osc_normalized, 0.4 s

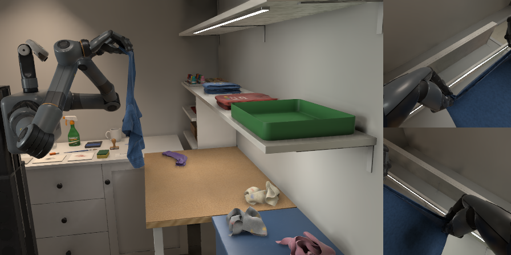R 478 -219 1471, 86 21 -47, 46 11 88, 0, tips 15 38 124, 24 50 125, 6 50 126, -13 47 121. L 484 31 1472, 85 -23 -47, -46 13 -88, 0, tips 16 -36 124, 24 -51 125, 6 -52 126, -13 -48 121. Base. Camera 533 -1630 1463, 13 97 -22, 99 -14 -4

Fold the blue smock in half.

[0.000, 0.000, 0.000, 0.000, 0.000, 0.000, 1.00, 0.000, 0.000, 0.000, 0.000, 0.000, 0.000, 0.000, 0.000, 0.000, 0.000, 0.000, 0.000, 0.000, 0.000, 0.000, 0.000, 0.000, 0.000, 1.00, 0.000, 0.000, 0.000, 0.000, 0.000, 0.000, 0.000, 0.000, 0.000, 0.000, 0.000, 0.000, -0.108, 0.000, -0.006]
